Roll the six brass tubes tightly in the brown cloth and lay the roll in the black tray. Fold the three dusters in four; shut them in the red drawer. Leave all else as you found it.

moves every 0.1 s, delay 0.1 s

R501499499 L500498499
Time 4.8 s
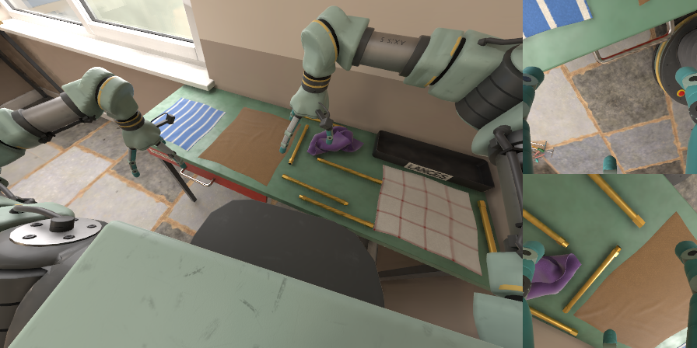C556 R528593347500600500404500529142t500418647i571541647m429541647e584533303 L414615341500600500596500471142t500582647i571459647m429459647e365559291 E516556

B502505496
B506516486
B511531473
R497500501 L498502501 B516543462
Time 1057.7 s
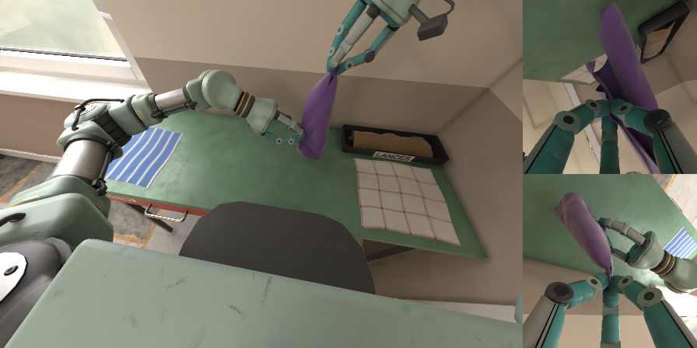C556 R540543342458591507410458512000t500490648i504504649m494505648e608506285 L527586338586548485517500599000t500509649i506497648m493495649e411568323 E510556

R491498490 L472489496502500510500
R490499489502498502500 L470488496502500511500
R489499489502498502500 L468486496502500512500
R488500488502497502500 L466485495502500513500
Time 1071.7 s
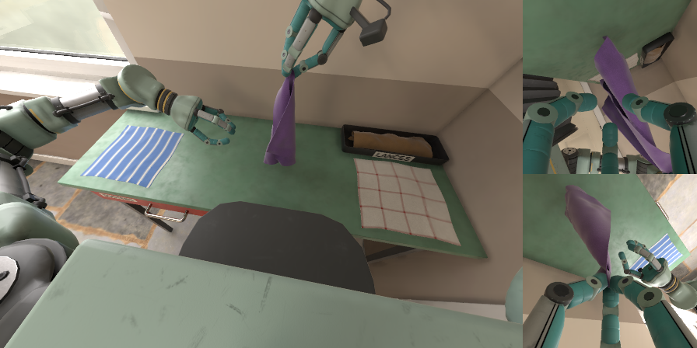C556 R517542337459591508409459498000t500490648i504504649m494504648e596501291 L479586341587547485517500599032t500524647i521488647m479488647e379557299 E510556

hold
hold
hold
hold
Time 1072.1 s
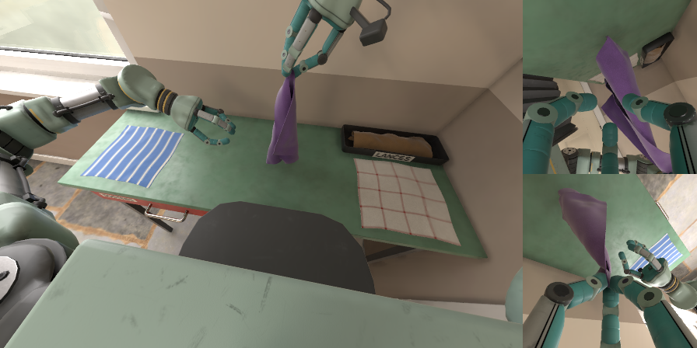C556 R517542337459591508409459498000t500490648i504504649m494504648e596501291 L479586341587547485517500599032t500524647i521488647m479488647e379557299 E510556

hold
hold
hold
hold
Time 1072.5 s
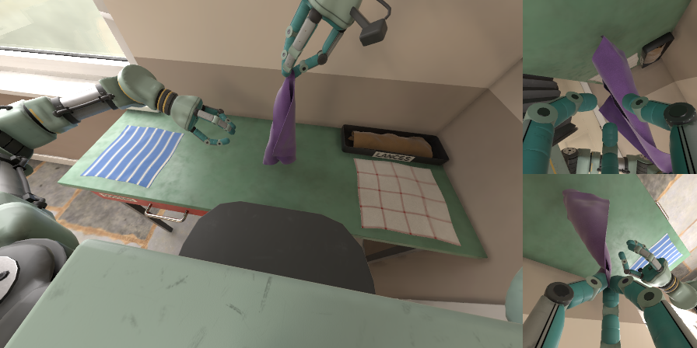C556 R517542337459591508409459498000t500490648i504504649m494504648e596501291 L479586341587547485517500599032t500524647i521488647m479488647e379557299 E510556

hold
hold
hold
hold
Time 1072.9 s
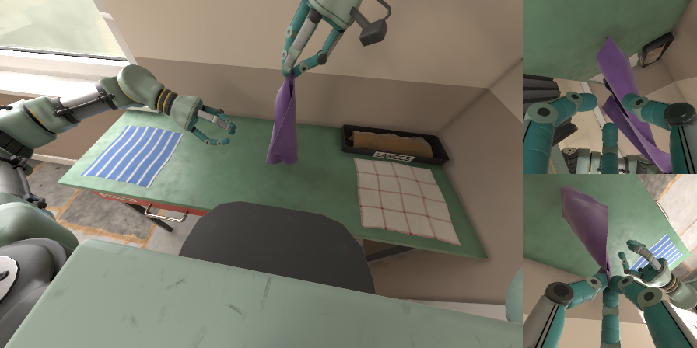C556 R517542337459591508409459498000t500490648i504504649m494504648e596501291 L479586341587547485517500599032t500524647i521488647m479488647e379557299 E510556

hold
hold
hold
hold
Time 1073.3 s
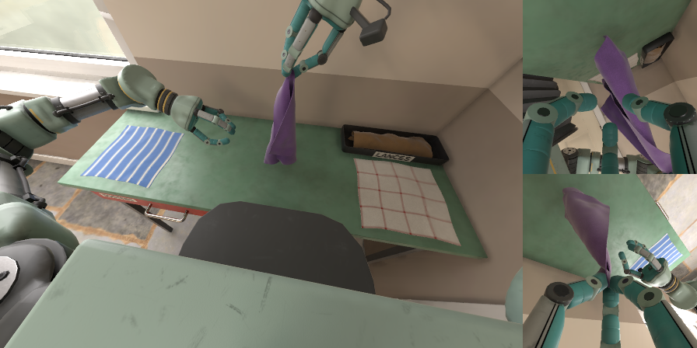C556 R517542337459591508409459498000t500490648i504504649m494504648e596501291 L479586341587547485517500599032t500524647i521488647m479488647e379557299 E510556

hold
hold
hold
hold
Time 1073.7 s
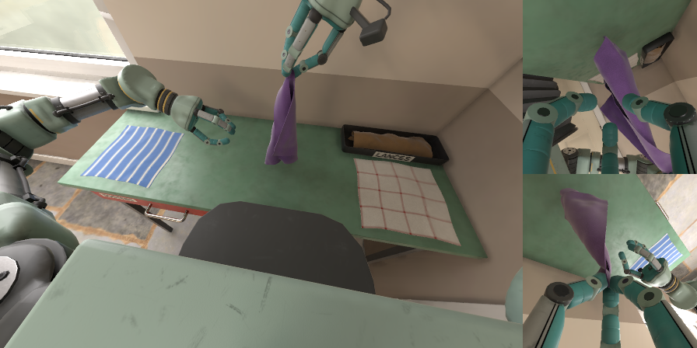C556 R517542337459591508409459498000t500490648i504504649m494504648e596501291 L479586341587547485517500599032t500524647i521488647m479488647e379557299 E510556

hold
hold
hold
hold
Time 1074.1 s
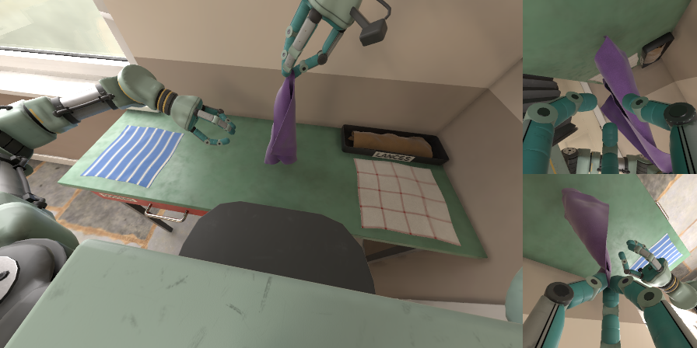C556 R517542337459591508409459498000t500490648i504504649m494504648e596501291 L479586341587547485517500599032t500524647i521488647m479488647e379557299 E510556

hold
hold
hold
hold
hold
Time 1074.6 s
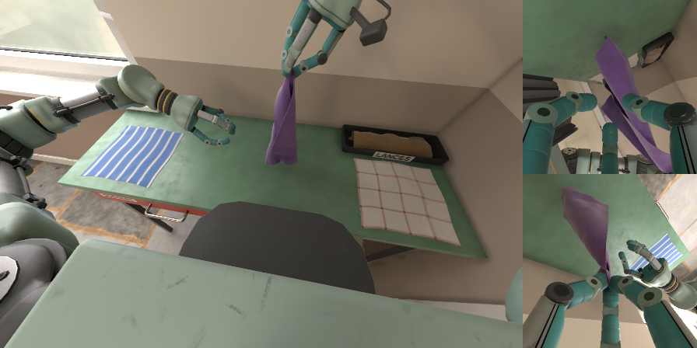C556 R517542337459591508409459498000t500490648i504504649m494504648e596501291 L479586341587547485517500599032t500524647i521488647m479488647e379557299 E510556

hold
hold
hold
hold
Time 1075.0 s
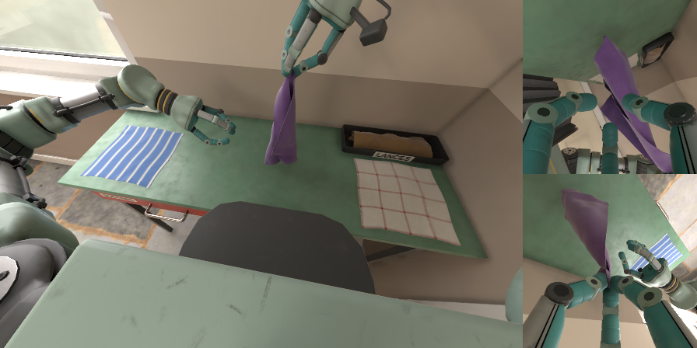C556 R517542337459591508409459498000t500490648i504504649m494504648e596501291 L479586341587547485517500599032t500524647i521488647m479488647e379557299 E510556

hold
L501499498t500498500i499501500m501500500
L504498496503501500500t500497499i497502499m503502499
L508497494506503501500t500492497i491505496m509505496
L513495490512505501500t500499500i499501500m501501500
L517494488516506502500t500502501i501499501m499499501
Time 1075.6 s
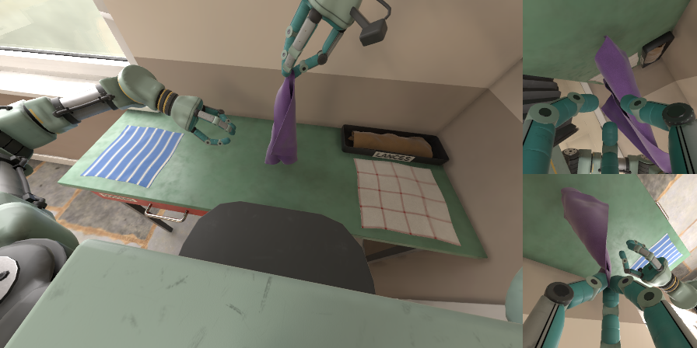C556 R517542337459591508409459498000t500490648i504504649m494504648e596501291 L480586340587548486518498598025t500520646i518490646m482490646e379557299 E510556

L519493486519507502500
L520493485520507502500
L520493484520508502500
L521493484520508501500
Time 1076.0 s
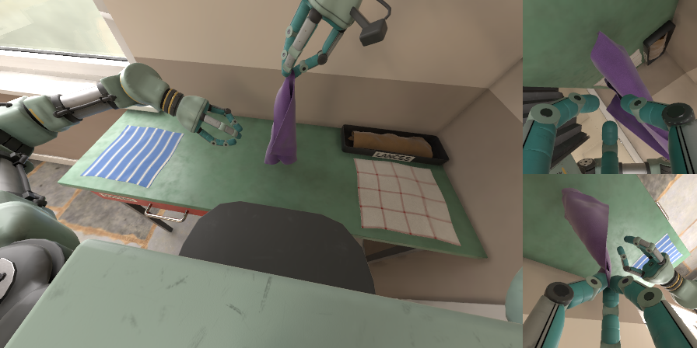C556 R517542337459591508409459498000t500490648i504504649m494504648e596501291 L485585337585552489525480595027t500522647i519489647m481489646e379556300 E510556

L521493484520508501500
L521493484521507501500
L520492484521507502500
L520493484521507502500
